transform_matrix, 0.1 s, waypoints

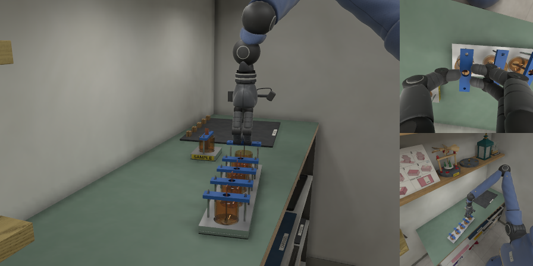R 446 -578 101, -1 0 -100, 66 76 0, 17, tips 0 -22 159, 15 18 160, -15 18 160. Base. Camera 1081 323 415, -46 -85 -25, -88 47 0
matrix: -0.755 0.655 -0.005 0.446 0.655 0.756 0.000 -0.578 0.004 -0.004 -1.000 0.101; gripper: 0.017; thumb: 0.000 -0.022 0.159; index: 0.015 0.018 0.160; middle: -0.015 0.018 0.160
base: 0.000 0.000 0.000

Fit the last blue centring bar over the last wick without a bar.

matrix: -0.752 0.659 -0.009 0.445 0.659 0.752 -0.001 -0.579 0.006 -0.007 -1.000 0.099; gripper: 0.002; thumb: 0.000 -0.017 0.156; index: 0.015 0.013 0.157; middle: -0.015 0.013 0.158
